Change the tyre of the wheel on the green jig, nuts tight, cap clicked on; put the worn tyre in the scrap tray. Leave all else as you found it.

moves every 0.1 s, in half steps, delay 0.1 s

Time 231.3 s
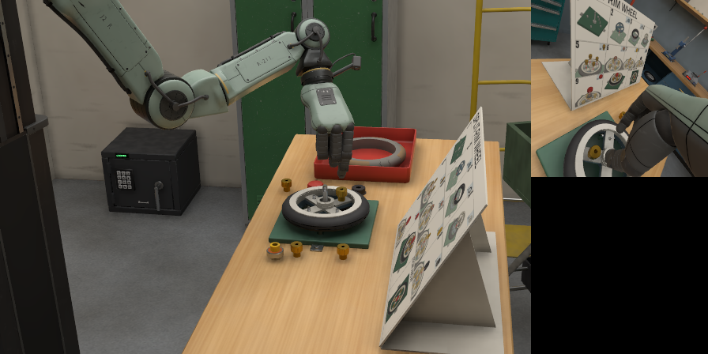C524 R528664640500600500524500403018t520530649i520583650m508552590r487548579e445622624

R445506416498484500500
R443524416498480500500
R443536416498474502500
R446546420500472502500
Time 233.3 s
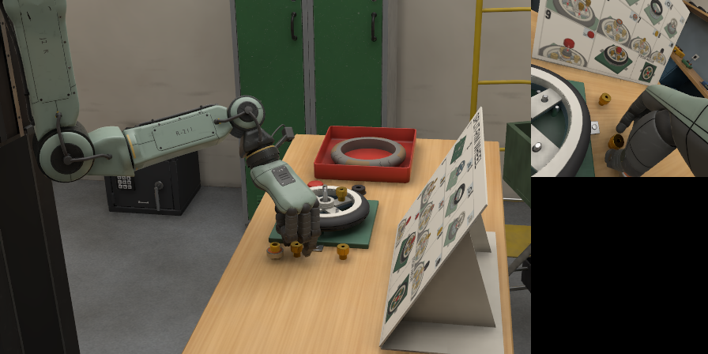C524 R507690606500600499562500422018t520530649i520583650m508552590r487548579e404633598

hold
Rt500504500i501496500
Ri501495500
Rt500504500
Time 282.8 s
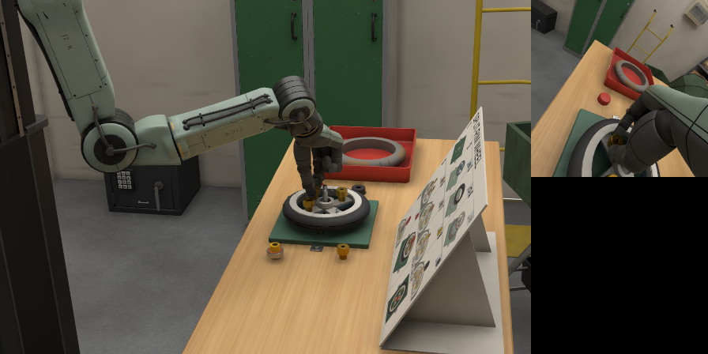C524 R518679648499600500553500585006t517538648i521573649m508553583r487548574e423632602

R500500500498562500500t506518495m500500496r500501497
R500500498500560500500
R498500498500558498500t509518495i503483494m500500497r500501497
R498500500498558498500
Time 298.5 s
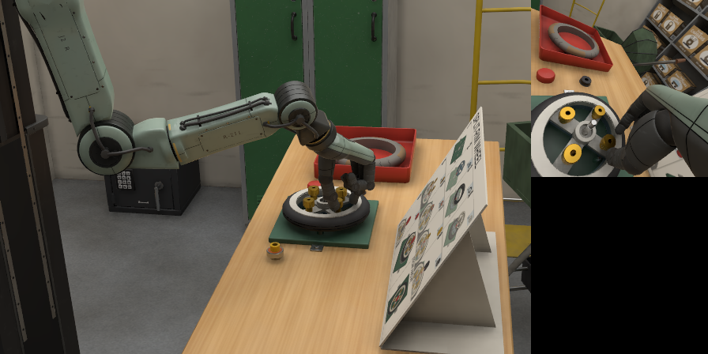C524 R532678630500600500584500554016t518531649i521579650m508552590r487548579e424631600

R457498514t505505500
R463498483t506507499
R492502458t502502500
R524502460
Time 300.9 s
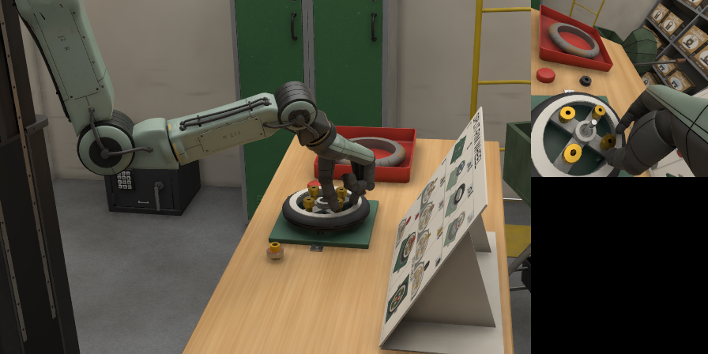C524 R532679630500600500584500554016t518531649i520580650m508552590r487548579e424631600

R457498514t504505500
R457500490t505507499
R474502485t502503500
Rt500501500
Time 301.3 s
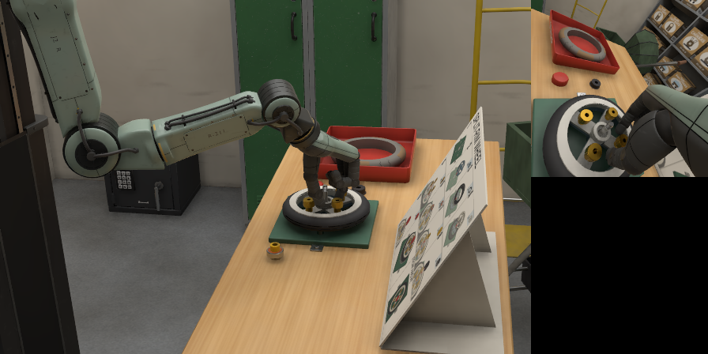C524 R524678632501600500584500553013t520533648i521579650m508552590r487548579e417632600

Rt499499500
Rt499499500
R503500494
R515500472
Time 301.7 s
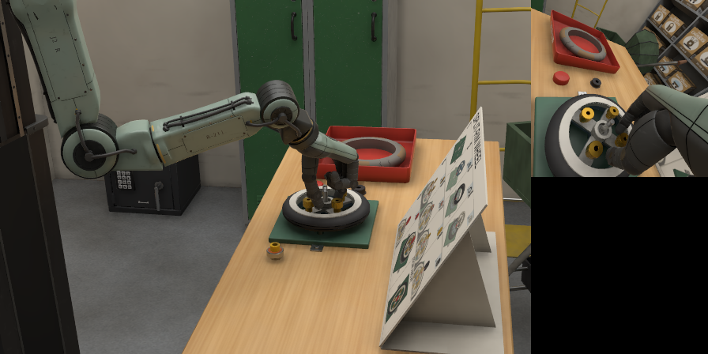C524 R524678632500600500584500554014t519533649i521579650m508552590r487548579e416633600

R530500463
R544500484i499496500
R538500515
R509500540
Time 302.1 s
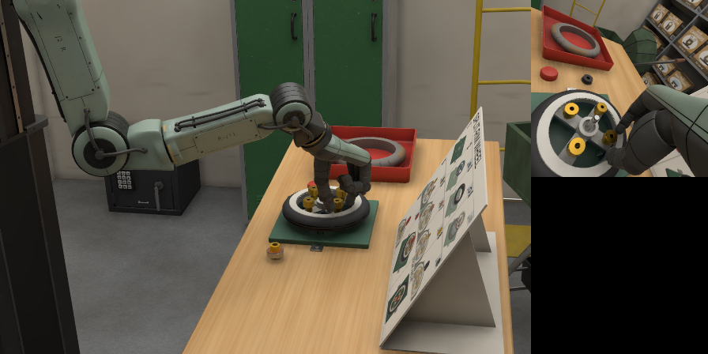C524 R531678628500600500584500554014t519533649i520580650m508552590r487548579e422632600

R476500542
R454500516t504504500i500500499
R460500484t506507499
R492500458t502503500i500501500
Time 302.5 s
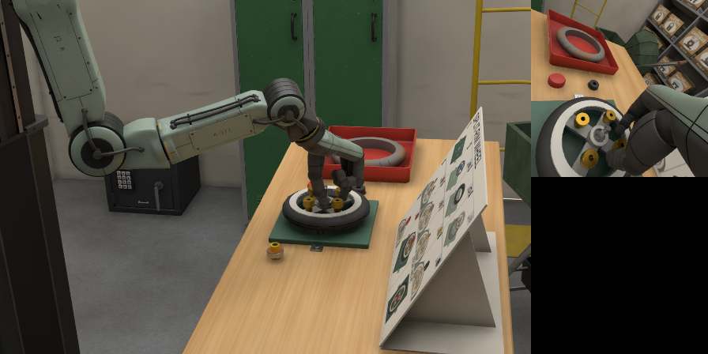C524 R526678633500600499584500554014t519532649i520578650m508552590r487548579e420632601

R524500458t500501500
R544502484
R537502517t499499500i500495499
R506500542
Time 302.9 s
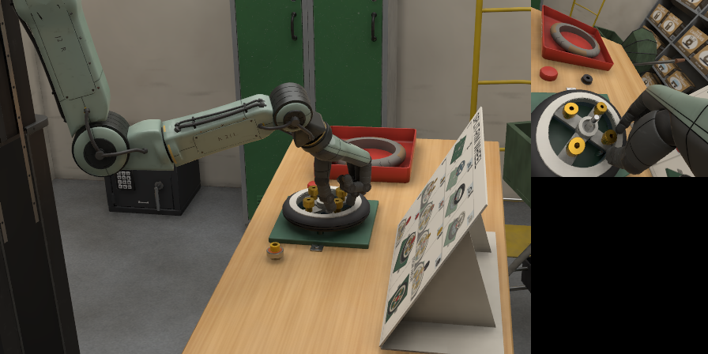C524 R531679628500600500584500554014t520534649i520580650m508552590r487548579e422632600

R476500542i500499500
R457500514t505504500
R461498482t506507499
R491500460t502503500
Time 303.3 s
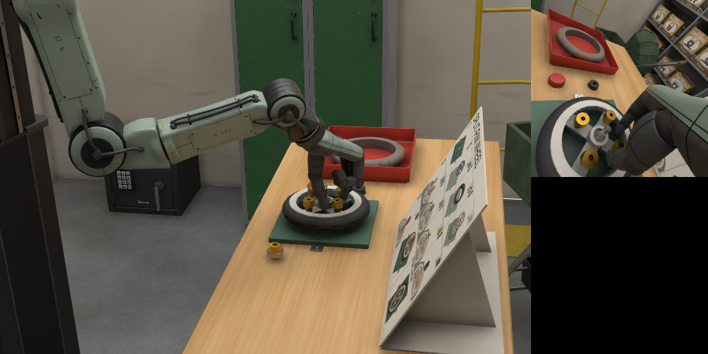C524 R526678633500600499584500554015t519532649i520579650m508552590r487548579e420632601

R524502460t500501500
R544502484
R537502517t499499500i500495499
R508500542i500499499
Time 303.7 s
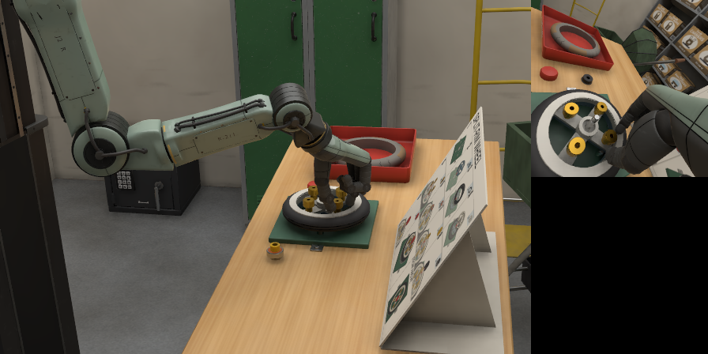C524 R531679628500600500584500554013t520534649i521580650m508552590r487548579e422632600

R476498542
R457498514t505505499
R461500482t505507499
R491502460t501502500
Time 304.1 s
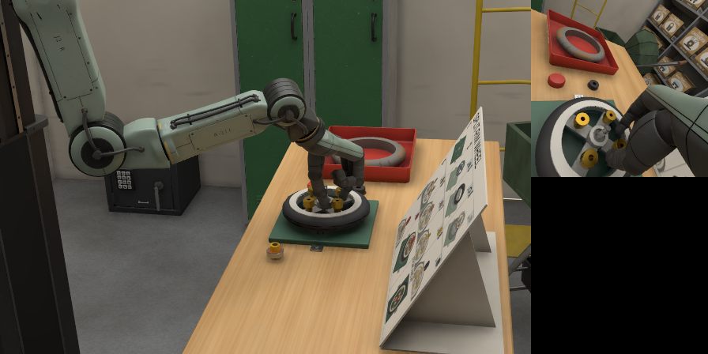C524 R526678633500600499584500554014t519532649i521579650m508553590r487548579e420632601

R524502460
R542502484
R537500517i500495500
R508498542i500498500
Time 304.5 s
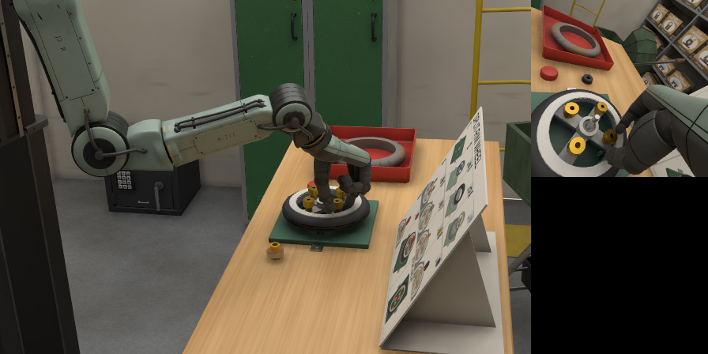C524 R531679628500600500584500554014t520533649i521580650m508552590r487548579e422632600

R476500542i500499500
R457500514
R463500483t505507499i500501500
R492502458t501502499
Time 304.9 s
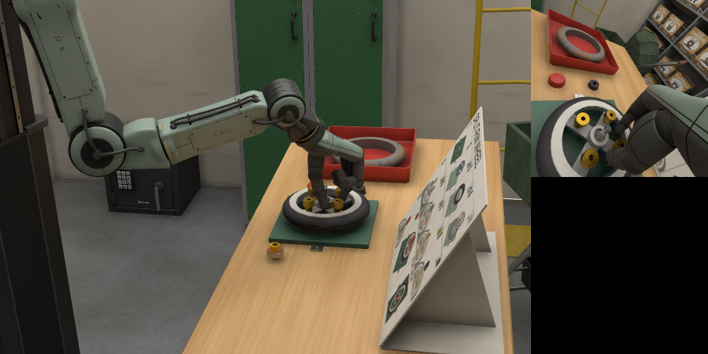C524 R526679633500600499584500554014t519532649i521579650m508552590r487548579e420632601

R522500459
R541502486t499499500
R539502518i499494499
R509500540i500498500
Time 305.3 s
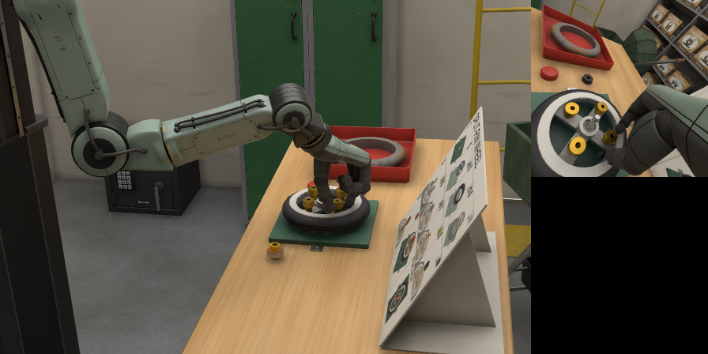C524 R531679628500600500584500554014t520533648i521580650m508552590r487548579e422632600

R476498542
R456498516t505505500
R461500482t506507500
R490502457t502503500
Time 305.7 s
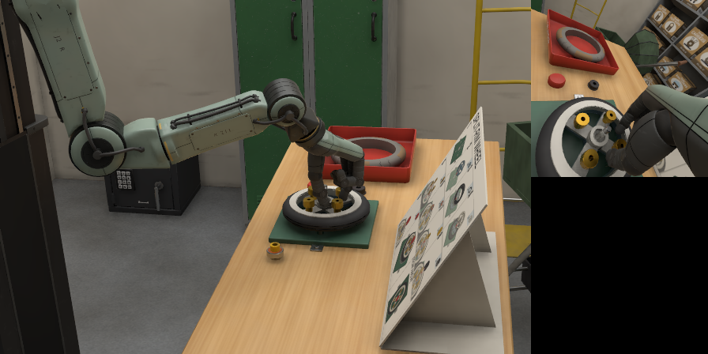C524 R526679633500600499584500554014t519532649i521579650m508552590r487548579e420632601

R524500460t499500500
R544502484t499499500i499496499
R539502518i499495499
R508500542
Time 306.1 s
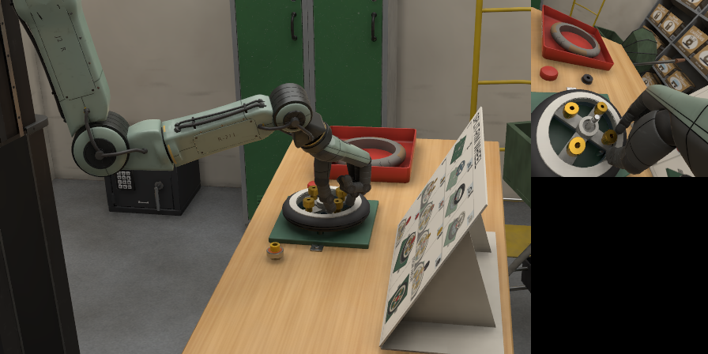C524 R531679628500600500584500554014t520533649i520580650m508552590r487548579e422632600

R476498542i500499500
R455498514t505505499i500501500
R461500482t505508499
R491502460t501503500
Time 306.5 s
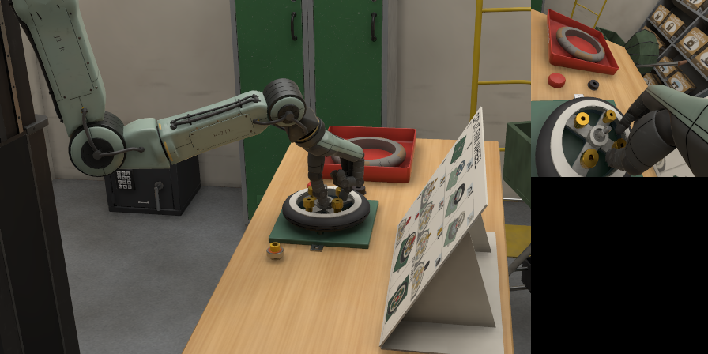C524 R526679633500600499584500554015t519532649i520579650m508552590r487548579e420632601

R524502460t500501500
R542502484t499499500i499496499
R537500517i500494499
R508498542i500498500
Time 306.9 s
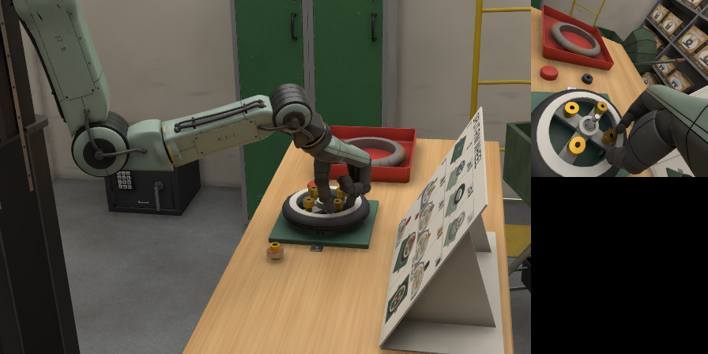C524 R531679628500600500584500554014t520534649i520580650m508552590r487548579e422632600

R476500542
R457500514t505505500
R461500482t506507499
R491500460t502502500
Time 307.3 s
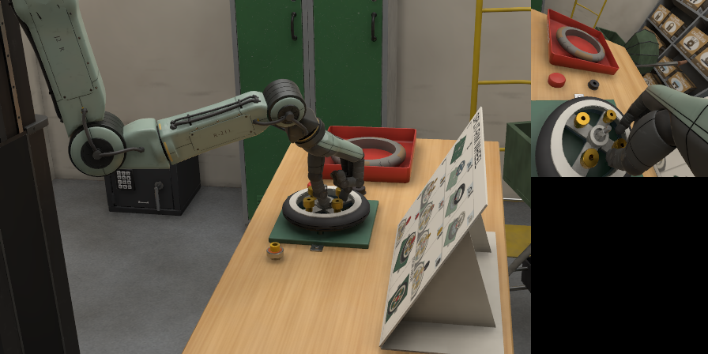C524 R526679633500600500584500554014t519532649i520579650m508552590r487548579e420632601

R524500460
R544502484t499499500
R537502517i500495499
R506500542
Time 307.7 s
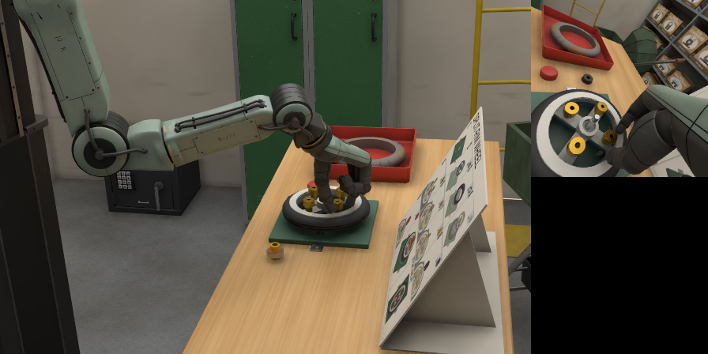C524 R531679628500600500584500554014t520533649i520580650m508552590r487548579e422632600

R480498543i500499500
R469498523t504505500i500501500
R478500498t506508499
R496504481t502503500
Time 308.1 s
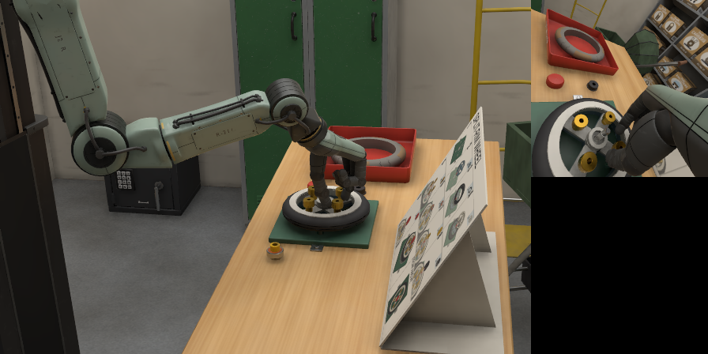C524 R528679634501600500584500554015t519532649i520579650m508552590r487548579e421632601

R508504477500492500500
R509502485500468500500t499499500
R503500496500446502500
R500498500500438502500
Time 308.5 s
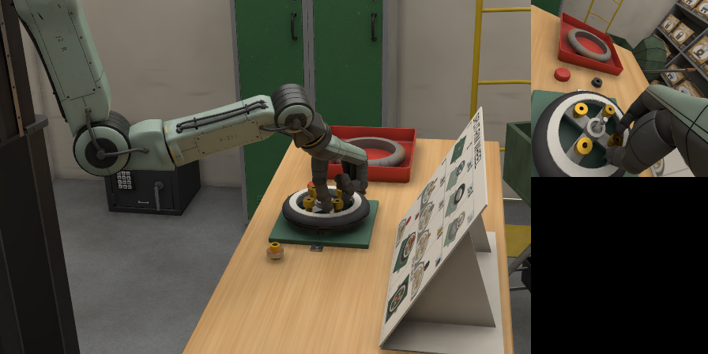C524 R528679631500600500575500567013t520533649i520579650m508553590r487548579e422632600

R500500500500432500500
R500500500502424500500
R502500500502434502500
R502500498500464502500
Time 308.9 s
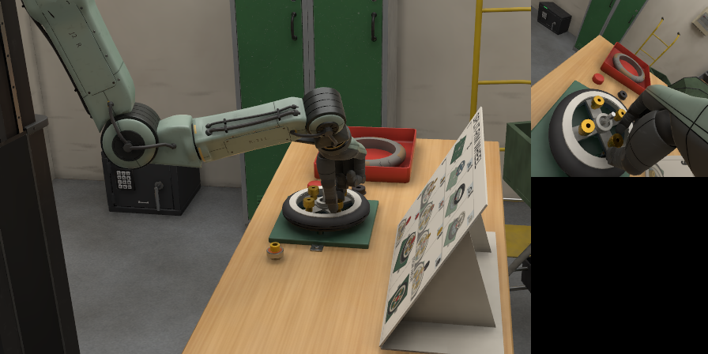C524 R528679631501600500531500595014t520533648i520579650m508553590r487548579e436629599

R500500500
hold
hold
Rt500502500i500498500
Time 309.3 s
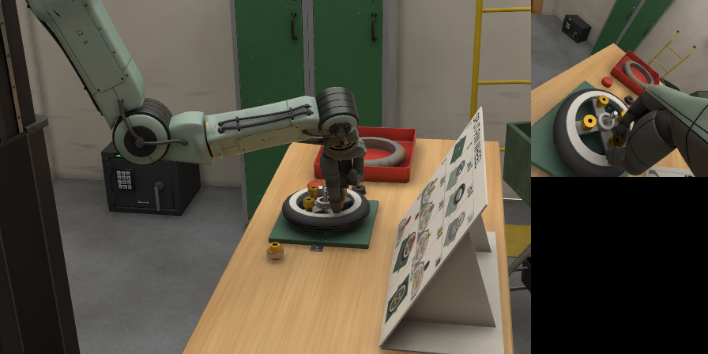C524 R528679631500600500522500598013t519533648i520579650m508553590r487548579e441627599

Rt500504500i500495500
hold
Rt500504500i500495500
Rt500503500i500500499
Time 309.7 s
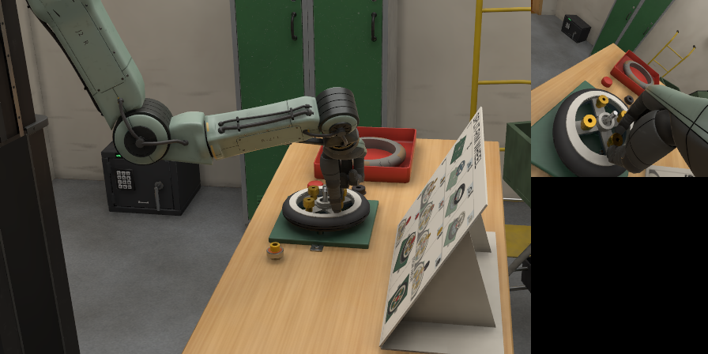C524 R529679631500600500522500598008t519537649i521576650m508553590r487548579e441627599

Rt501504499i501494498m500500499
Rt501512497i502487496m500500496r500500497
Rt502519494i503480494r500500496
R500500500500512500500m500500496
R500500500500542500500t502519494i503481494m500500496r500500496
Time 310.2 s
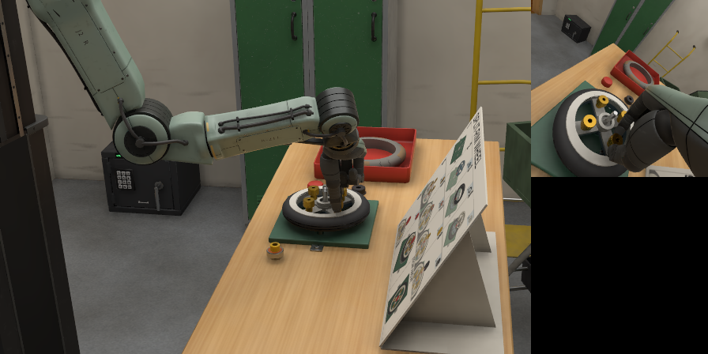C524 R529679631500600500523500597006t519538648i521573650m508553586r487548576e441627599

R498500500500566500500m500500496
R498500500500574498500t503519494m500500496r500500497
R500500500500572498500m500500496r500501497
R500500500500566498500
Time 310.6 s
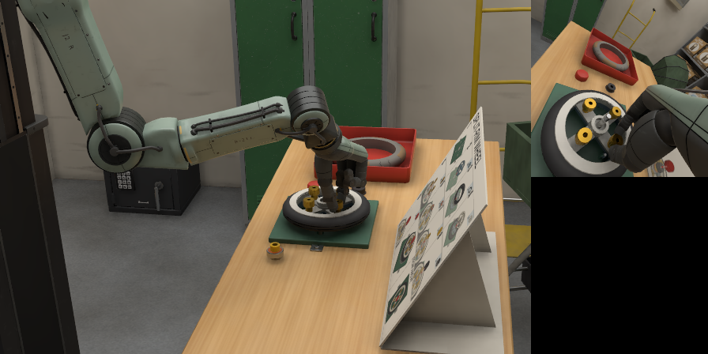C524 R528679631500600500565500576006t516538648i521573650m508553581r487548573e429630600

R502500500500562500500t507520494i503482494m500500497r500501497
R500500498500560500500t509520494m500500497r500501497
R500500500498558498500
R500500502498556498500m500501498r500501498
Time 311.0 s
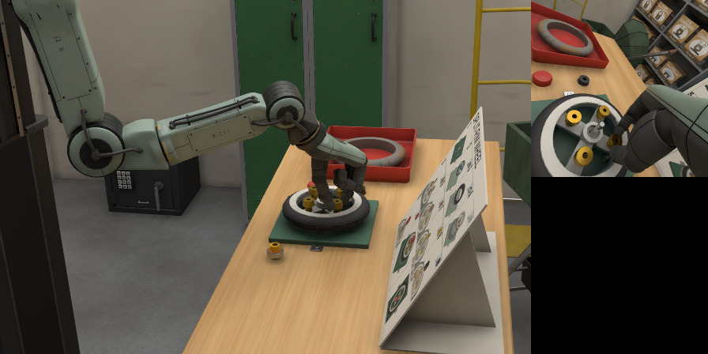C524 R529679630500600500592500539005t515538648i522572650m508553577r487550569e419632601

R498500502500556500500
R498500502500556500500t511520493i502484494r499502499
R500500500500554500500
R500500500500536500500
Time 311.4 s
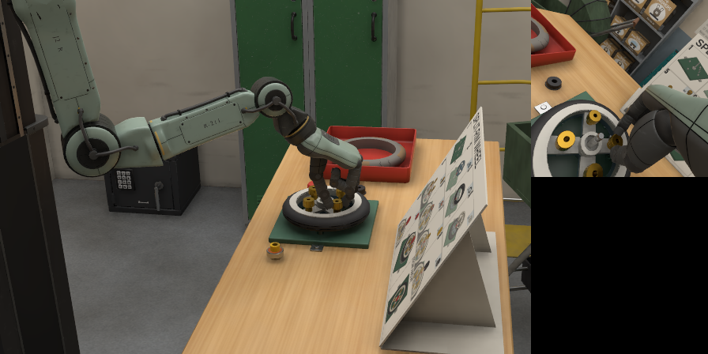C524 R529679631501600500600499498005t514538648i522572650m508554576r486551567e416633602

hold
Rt513520495i501485495
hold
Rt511516496i501488496
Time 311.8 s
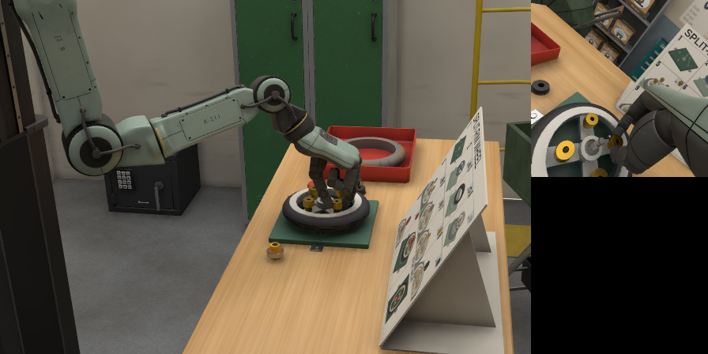C524 R529679631501600500599499488006t514538648i522571649m508554576r486552567e417633602

Rt504506499i501495499
Rt500500499i501500500
Rt500499500
Ri500501500
Rt501499500
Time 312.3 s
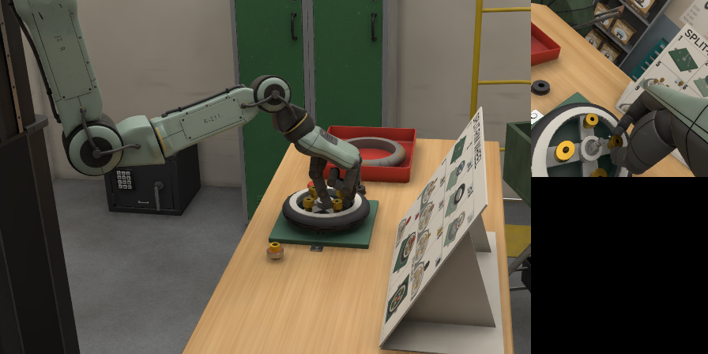C524 R529679631501600500599499487008t513536648i522573650m508554576r486552567e417633602

Rt501498500i499502500
Rt503493500i499507500m500499503r500499503
Rt504490500i497513499m500499508r500499506
Rt504490501i498513500m500498509r500499506
Rt503494501m500499508r500499506
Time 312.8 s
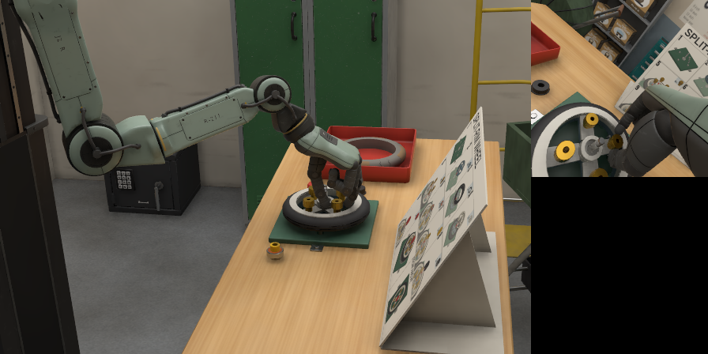C524 R529679631500600500599500487017t516530648i521580650m508553579r486551570e417633603

Ri499506501m499500506r501499506
R500500500r501498505
Rt501500500i499503500r501498504
R500498500r500499502
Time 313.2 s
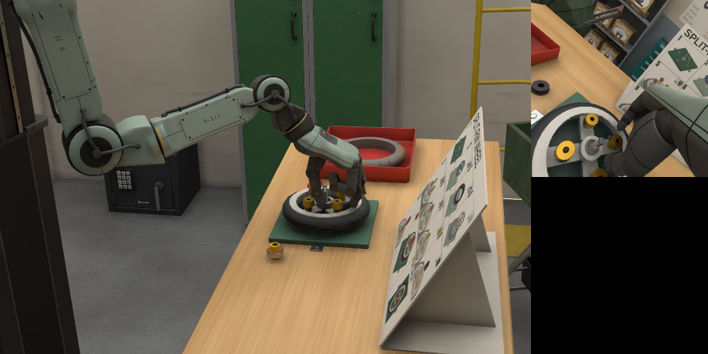C524 R528679631501600500599499487027t519524649i520589650m508552588r487550578e417633602

R500478500m500500501
R498454500i500499500
R491438492500486500500i500498500
R481434482500468502500
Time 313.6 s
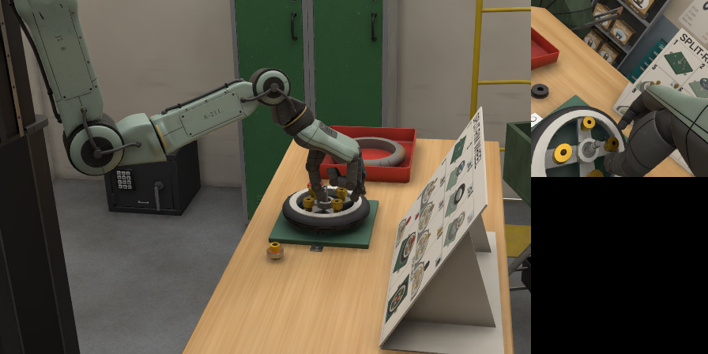C524 R528674631501600500599499487028t519524649i519591650m508552589r487549580e417632603

R466458465500456502500i500498500
R454488454500450500500
R447508449500450500500
R445518447500450502500
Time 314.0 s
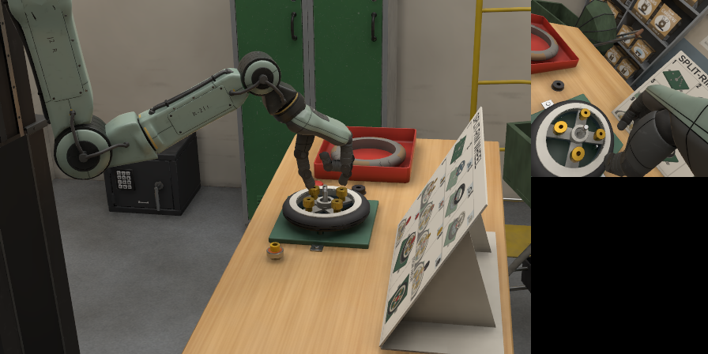C524 R521665624500600500598500517027t519524649i519589650m508552589r487549580e411633600

R447526447500450502500
R449534449500450500500
R448542451500450500500
R450544452500450502500
